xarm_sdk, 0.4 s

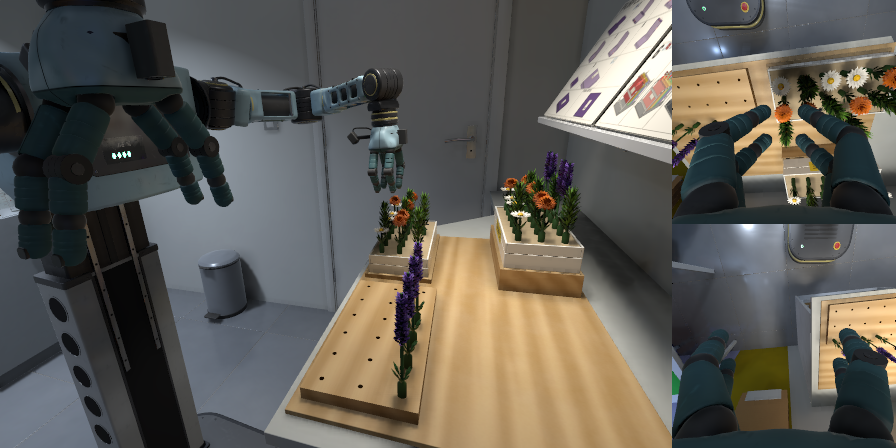R 438 -250 347, 0 0 -100, 0 100 0, 112, tips 19 -66 131, 19 66 131, -19 66 131, -19 -66 131. L 451 355 235, 5 -2 -100, 3 100 -1, 27, tips 19 22 131, 19 -21 131, -19 -22 131, -19 21 131. Base. Camera 685 -422 413, -41 85 -32, 91 42 -6
right.set_servo_cartesian([438.4, -250.4, 346.5, -179.9, -0.1, 180.0])
right.set_gripper_position(850)
right.move_thumb(18.6, -65.9, 131.1)
right.move_index(18.6, 65.7, 131.2)
right.move_middle(-18.6, 65.7, 131.2)
right.move_ring(-18.6, -65.7, 131.2)
left.set_servo_cartesian([451.0, 355.0, 234.6, -179.2, 2.6, 178.2])
left.set_gripper_position(205)
left.move_thumb(19.1, 21.9, 131.0)
left.move_index(18.6, -21.2, 130.7)
left.move_middle(-18.6, -21.5, 131.0)
left.move_ring(-18.6, 21.5, 131.3)
base.move(0.0, 0.0, 0.0)

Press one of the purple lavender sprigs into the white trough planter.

right.set_servo_cartesian([438.7, -250.7, 346.4, -180.0, -0.1, 180.0])
right.move_thumb(18.6, -65.8, 131.2)
left.set_servo_cartesian([509.0, 250.2, 236.2, -178.5, 9.9, 159.6])
left.set_gripper_position(213)
left.move_thumb(19.2, 21.2, 131.0)
left.move_index(18.6, -21.9, 130.7)
left.move_middle(-18.6, -20.9, 130.8)
left.move_ring(-18.6, 21.7, 131.2)
base.move(0.0, -0.1, 0.0)
